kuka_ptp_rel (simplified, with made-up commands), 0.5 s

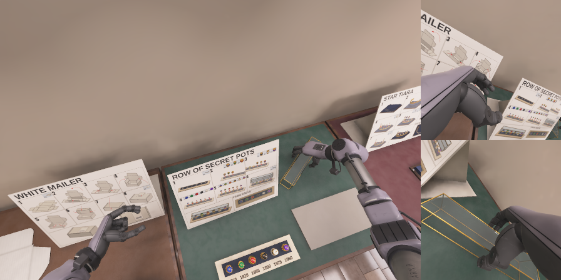R joints 7 43 66 76 -58 -62, 443 -541 50, 1 0 -100, 84 54 0, 68, tips 15 6 125, 24 88 125, 5 88 125, -11 40 66, -27 38 59. L joints -26 23 134 52 -51 51, 370 171 236, 8 -90 -43, -96 -19 22, 48, tips 15 -15 124, 23 -78 126, 5 -78 126, -11 -40 66, -27 -37 59. Torso joints 581. Base. Head -17 60. Camera 224 -20 877, 47 -15 -87, -30 -96 0

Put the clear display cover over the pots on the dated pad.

R: PTP_REL {A1 0.05, A2 -0.02, A3 -0.03, A4 -0.02, A5 -0.01, A6 -0.01}
R: GRIP(49.6)
R: SET_thumb({thumb_x 0.0, thumb_y 9.6, thumb_z 0.0})
R: SET_index({index_x -1.2, index_y -11.3, index_z 0.0})
R: SET_middle({middle_x 0.0, middle_y -10.7, middle_z 0.0})
L: GRIP(47.7)
